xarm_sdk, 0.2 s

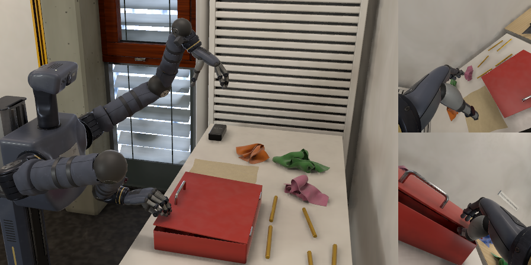R 467 -30 904, 71 0 -71, 71 0 71, 22, tips 15 28 125, 21 66 125, 4 65 125, -12 66 122, -28 68 109. L 543 281 1271, 0 0 -100, -100 0 0, 96, tips 15 12 123, 21 -106 124, 4 -106 125, -13 -107 122, -28 -104 102. Base. Camera 913 -1312 1747, -23 90 -38, 97 25 0
right.set_servo_cartesian([467.4, -30.5, 904.4, 135.0, 0.0, 90.0])
right.set_gripper_position(199)
right.move_thumb(15.1, 28.0, 124.8)
right.move_index(21.0, 65.7, 125.3)
right.move_middle(4.1, 65.2, 125.1)
right.move_ring(-12.5, 65.7, 121.8)
right.move_little(-27.8, 67.6, 109.3)
left.set_servo_cartesian([542.8, 281.2, 1270.6, 179.9, 0.0, -89.9])
left.set_gripper_position(850)
left.move_thumb(15.0, 12.0, 123.1)
left.move_index(21.1, -105.7, 124.2)
left.move_middle(4.0, -106.2, 125.3)
left.move_ring(-12.6, -106.9, 121.5)
left.move_little(-28.2, -104.4, 102.2)
base.move(0.0, 0.0, 0.0)

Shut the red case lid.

right.set_servo_cartesian([460.1, -30.6, 903.3, 135.1, 0.1, 90.0])
right.set_gripper_position(161)
right.move_thumb(15.4, 31.7, 123.5)
right.move_index(21.0, 65.8, 125.4)
right.move_middle(4.1, 65.4, 125.2)
right.move_ring(-12.5, 65.2, 121.3)
right.move_little(-27.9, 67.4, 109.3)
left.set_servo_cartesian([542.2, 281.2, 1270.9, 180.0, 0.0, -89.9])
base.move(-0.1, 0.0, 0.0)
